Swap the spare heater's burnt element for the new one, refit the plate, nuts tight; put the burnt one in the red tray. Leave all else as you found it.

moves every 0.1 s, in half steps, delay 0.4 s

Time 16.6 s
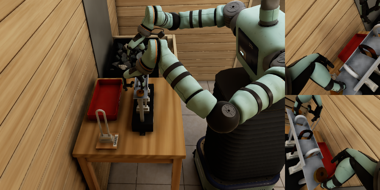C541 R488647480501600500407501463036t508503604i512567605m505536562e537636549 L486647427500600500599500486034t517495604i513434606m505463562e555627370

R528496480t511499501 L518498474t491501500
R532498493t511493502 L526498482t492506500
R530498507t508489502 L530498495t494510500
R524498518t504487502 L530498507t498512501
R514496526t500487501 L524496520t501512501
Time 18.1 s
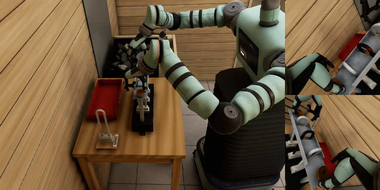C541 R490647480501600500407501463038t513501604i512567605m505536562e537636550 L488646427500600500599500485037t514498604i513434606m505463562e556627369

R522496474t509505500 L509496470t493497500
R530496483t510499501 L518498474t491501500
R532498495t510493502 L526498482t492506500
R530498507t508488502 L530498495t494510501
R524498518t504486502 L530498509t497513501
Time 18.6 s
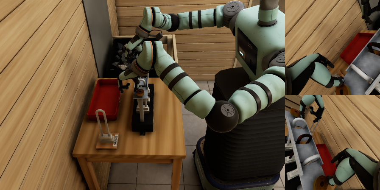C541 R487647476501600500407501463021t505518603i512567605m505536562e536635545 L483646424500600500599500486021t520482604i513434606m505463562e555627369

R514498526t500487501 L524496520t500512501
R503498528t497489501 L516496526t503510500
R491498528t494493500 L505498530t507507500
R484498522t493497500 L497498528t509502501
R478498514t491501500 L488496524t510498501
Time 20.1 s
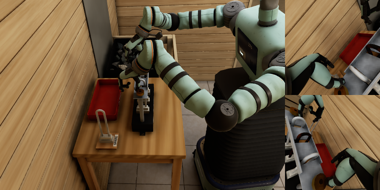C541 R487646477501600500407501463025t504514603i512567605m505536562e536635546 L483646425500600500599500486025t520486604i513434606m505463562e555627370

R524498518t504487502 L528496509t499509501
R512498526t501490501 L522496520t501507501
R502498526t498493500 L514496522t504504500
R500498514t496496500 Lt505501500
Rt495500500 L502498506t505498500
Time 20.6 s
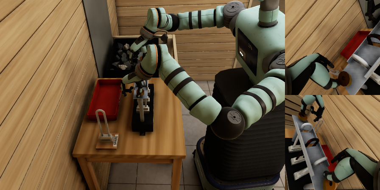C541 R493646474500600501407501463020t517519604i512567605m505536562e536635546 L487646419500600500599500486023t509484604i513434606m505463562e558628365

Rt495502500 Lt504496500
R502496500t496504499 Lt503494500
Rt496505499 Lt502493500
Rt497506499 Lt501492500
Rt498506500 Lt501492500
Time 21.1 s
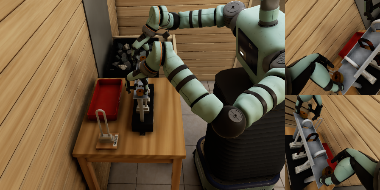C541 R494646478501600500407501463033t516506605i512567605m505536562e537636550 L490646423500600500599500486033t511494604i513434606m505463562e558627365

Rt499507500 Lt500491499
R496498504t500508500 L498498502t500490499
R490498512t500509500 L496498512t500490499
R484498516 L492498522t500489499
R478498510t501511499 L484498520t499488499
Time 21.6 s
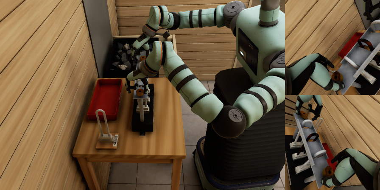C541 R494646478500600500407501463031t512507604i512567605m505536562e537636550 L491646423500600500599500486031t514493605i513434606m505463562e558627365

R476500500t503510499 L478498510
R480498488 L478498500t496494500
R488494480t504503500 L482496490t496498500
R498494476 L488494484t497501501
R506496476t504498501 L492494480t498503501
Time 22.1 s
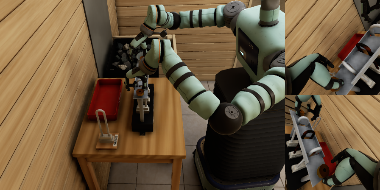C541 R491646481501600500407501463027t509512604i512567605m505536562e537636551 L489646427500600500599500486025t516486604i513434606m505463562e556627368

R512498478t504495501 L500496476t498505501
R520498482t503492501 L508498478t499506500
R526498490t502490501 L518498482t499508500
R528498500t500489501 L524496488t500509500
R528498512t498489501 L528496500t502509500
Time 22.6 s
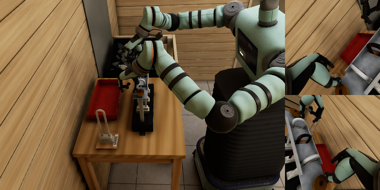C541 R487646476501600500407501463018t512521603i512567605m505536562e536635546 L483646424500600500599500486019t512480604i513434606m505463562e555627370

R522498520t497491501e506512514 L526496510t503507500
R510498526t496494500 L520496520t504505500
R506500528t495498500 L516498520t505501500
R516500522 L522498512
R522498512t497503500 L526498502t503496501
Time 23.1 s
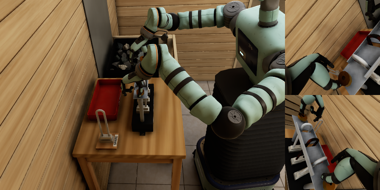C541 R493646474500600500407500463026t517512605i512567605m505536562e536635547 L487646419500600500599500486027t509488604i513434606m505463562e558627365

R516496504t500505500 L518498498t500496501
R508496500 Lt499496501
Lt499497500
hold
Rt500503500i500496500 L502496500t499497500i499504500
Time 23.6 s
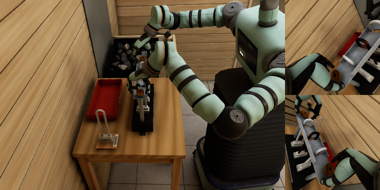C541 R496647480500600500407500463032t512507605i512567605m505536562e538636552 L493646423500600500599500486031t514492604i513434606m505463562e559627363

R504494500t500504500i500495500 Lt499495500i499505500
Rt500504500i500494500 L504494500i500505500
Rt500504500i500494500 Lt500495500i500506500
R502498502t500505500i500494500 L502498500t500495500i500506500
Rt500505500i500494500 Lt500495500i500506500
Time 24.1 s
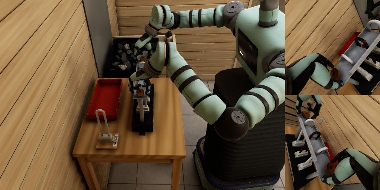C541 R497647480501600500407501463027t512512605i512566606m505536562e538636552 L493646423500600500599500486026t513488605i513435606m505463562e560627363

Rt500506500i500494500 Lt500495500i500506500
Rt500506500i500498500 Lt500498499i500503499
Rt501504499i501495499 Lt501493498i501507498
Rt501509498i502490497m500500498 Lt501488497i502512497m500500497
Rt501513496i502484495m500500497 Lt501484496i502514496
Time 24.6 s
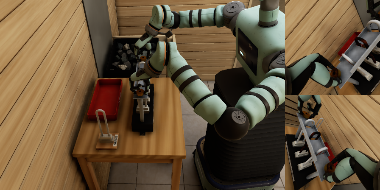C541 R497646480501600500407501463016t512518605i512558606m505536562e538636552 L494646422500600500599500486016t513482605i513443606m505463562e560627363

Rt501514496i502485495
R502496500t501515496i502485496m500500497 Lm500500497
Li502514496
Rm500500497 Lm500500497
hold
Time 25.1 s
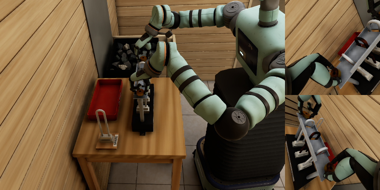C541 R497646480501600500407501463013t513520605i513556605m505536560e538636552 L494646422500600500599500486014t513480604i513445606m505463560e560627363

Lm500500497
R504496500m500500498
L504496500
Lm500499498
Rm500501498
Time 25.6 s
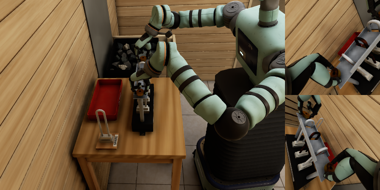C541 R497646480501600500407501463013t513520605i513555606m506536556e538635552 L494646422500600500599500486014t512480604i512445606m506463556e560627363

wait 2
R502494500 L502494502
R502490500 L502490502
R504486502 L504488500
R504484502 L504484500
R504484500 L502482502
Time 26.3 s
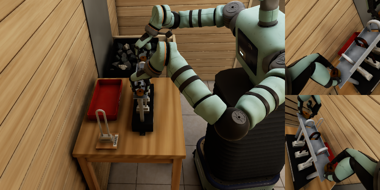C541 R497646480501600500407501463013t513520605i512555606m506537553e538635552 L494646422500600500599500486014t512480604i512445606m506462553e560627363

R502482500 L502482500
R502484500 L502486500
hold
hold
R516498516500494500500 L514496484500512500500
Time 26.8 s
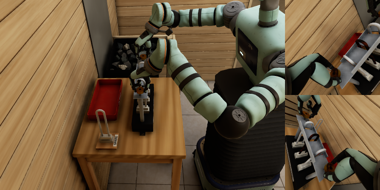C541 R497644480500600500407501463013t513520605i512555606m506537553e537633552 L494644423500600500599500486014t512480604i512445606m506462553e560625363

R531498535500488500500 L529496464500524500500
R545498551500482500500 L541498447500536500500
R553506559500478500500e537530561 L545506439500544500500e555532451
R547538551500478500500 L539538447500542500500
R533572537500482498500 L529572462500536498500
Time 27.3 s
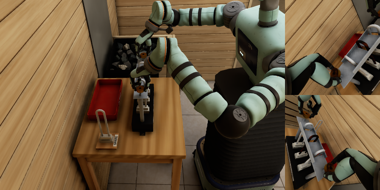C541 R498642481501600500408501461013t513520605i512555606m506537553e538632554 L495642421500600500598500482014t512480604i512445606m506462553e561625362

R520592522500486498500 L518592478500530498500
R514602510500488500500e546592507 L512602488500526500500
R512604506502488500500e550594497 L512604494500524500500
R512602506502488500500 L512604494498522500500
R512602506500488500500 L512602494498522500500
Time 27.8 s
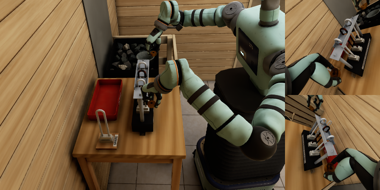C541 R509651494500600500416500445013t513520605i512555606m506537553e548643568 L505651408500600500586500449014t512480604i512445606m506462553e575634350

R512600506500490500500 L512598496500520500500e520564518
R508580504500494500500 L508578498500514500500e516552518
R504556502 L504556498e508534516
R504534502 L502534500500502500500
R504518500 L502518500
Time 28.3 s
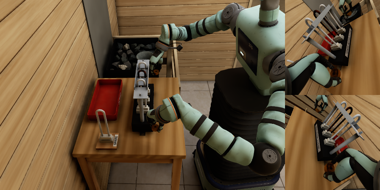C541 R512680496500600500423500436013t513520605i512555606m506537553e563666570 L507680405500600500572500430014t512480604i512445606m506462553e583652350

R502506500 L502506500
hold
hold
Rt501511498i502488497 Lt501489498i502511497
Rt500504499i500496499 L502494500t500496499i500504499
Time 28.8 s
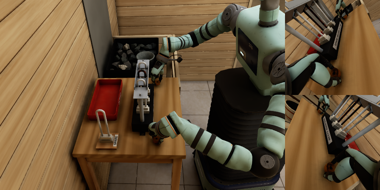C541 R513695496500600500425501434013t513520605i512555606m506537553e571674569 L508695404500600500567500425014t512480604i512445606m506462553e587661353

R502494500t500499500i500501500 Lt500501500i500499500
Rt500499500i500501500 Lt500501500i500499500
Rt500498500i500502500 Lt500502500i500498500
R502492500t500498500i500502500 L502490502t500502500i500498500
R502474502t500495500i500507500m500500501 L502472502t500505500i500493500m500500501
R500454502498502500500t500490500i500511500m500499505 L502454500500498500500t500510500i500488500m500501505
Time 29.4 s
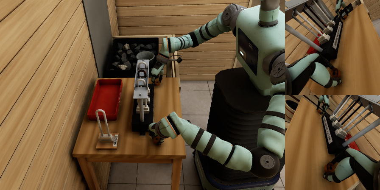C541 R513695496500600500425501434016t512519605i512557606m506537553e571674569 L508696404500600500567500425016t512482605i512443606m506462553e587661353

R494432502494510496500t500486500i500514499m500499506e470474499 L494432500506490496500t500514500i500485500m500502506
R484414502486522492500t500486500i500514499m500499506 L484414502514478492500t500514500i500486500m500501506
R476410502480532490500t500492500m500500505 L476410504518468488500t501508500m500500505
R472410502476538490500 L472410502522462486500
R470410501474540490500 L470410501524460484500
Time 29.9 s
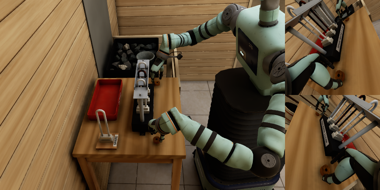C541 R513689496501600499424500435027t512512605i512566606m506537556e569672570 L508689405501600501568500427028t512489605i512434606m506463556e586658352

R470410501474542490500e464460493 L470410503524458486500m500500501
R472412494474542490500 L474412512524458486500
R474418482472540492500 L476418522526460488500
R477430462472538494500 L481428544526462490500
R481442444474534496500 L489444562526466494500e472490522
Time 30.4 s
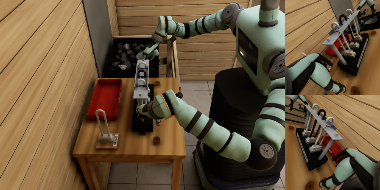C541 R505664496507597477407498463043t512501605i512577605m506536562e559660570 L500664406509597522588502453044t513499605i512423606m506463562e579646351

R485460434478526500500 L493462568522474496500e472502526
R491480434482520500500 L497478568516480498500
R497500442490512500500 L501498560510488500500
R499510452e489518456 L505510550504496500500
R501512464 L505512538
